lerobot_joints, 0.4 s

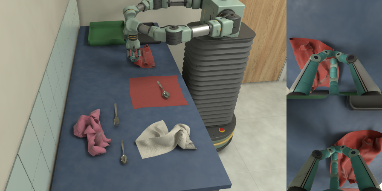R joints 88 17 -89 64 -126 107 43, 617 -114 49, 0 1 -100, -86 50 0, 0, tips 0 -4 147, 8 6 147, -8 6 147. L joints 87 16 -89 64 -128 108 43, 615 100 49, 0 0 -100, 87 49 0, 0, tips 0 5 147, 7 -5 147, -7 -6 147. Torso joints 336. Base. Camera 747 1569 874, -11 -79 -61, -99 13 0
{"right_j1.pos": 87.7, "right_j2.pos": 17.5, "right_j3.pos": -89.5, "right_j4.pos": 64.4, "right_j5.pos": -126.2, "right_j6.pos": 107.0, "right_j7.pos": 43.2, "right_grip.pos": 0, "right_thumb_x.pos": 0.0, "right_thumb_y.pos": -3.9, "right_thumb_z.pos": 147.0, "right_index_x.pos": 8.1, "right_index_y.pos": 6.2, "right_index_z.pos": 146.6, "right_middle_x.pos": -8.0, "right_middle_y.pos": 6.1, "right_middle_z.pos": 146.9, "left_j1.pos": 87.2, "left_j2.pos": 15.8, "left_j3.pos": -88.6, "left_j4.pos": 63.8, "left_j5.pos": -127.7, "left_j6.pos": 108.1, "left_j7.pos": 43.1, "left_grip.pos": 0, "left_thumb_x.pos": 0.0, "left_thumb_y.pos": 4.6, "left_thumb_z.pos": 147.2, "left_index_x.pos": 7.2, "left_index_y.pos": -5.5, "left_index_z.pos": 147.1, "left_middle_x.pos": -7.0, "left_middle_y.pos": -6.3, "left_middle_z.pos": 146.7, "t1.pos": 336.1, "forward.pos": 0.0, "left.pos": 0.0, "turn_left.pos": 0.0}

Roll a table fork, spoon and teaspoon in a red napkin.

{"right_j1.pos": 89.6, "right_j2.pos": 19.9, "right_j3.pos": -89.3, "right_j4.pos": 70.4, "right_j5.pos": -125.9, "right_j6.pos": 109.1, "right_j7.pos": 45.7, "right_grip.pos": 37, "right_thumb_x.pos": 0.0, "right_thumb_y.pos": 30.8, "right_thumb_z.pos": 118.2, "right_index_x.pos": -31.4, "right_index_y.pos": -18.0, "right_index_z.pos": 104.9, "right_middle_x.pos": 31.0, "right_middle_y.pos": -17.8, "right_middle_z.pos": 105.0, "left_j1.pos": 88.9, "left_j2.pos": 18.2, "left_j3.pos": -88.3, "left_j4.pos": 70.1, "left_j5.pos": -127.4, "left_j6.pos": 110.2, "left_j7.pos": 45.8, "left_grip.pos": 37, "left_thumb_x.pos": 0.0, "left_thumb_y.pos": -30.4, "left_thumb_z.pos": 118.2, "left_index_x.pos": -31.3, "left_index_y.pos": 17.9, "left_index_z.pos": 104.5, "left_middle_x.pos": 31.9, "left_middle_y.pos": 18.7, "left_middle_z.pos": 104.7, "t1.pos": 336.1, "forward.pos": -0.1, "left.pos": 0.0, "turn_left.pos": 0.0}
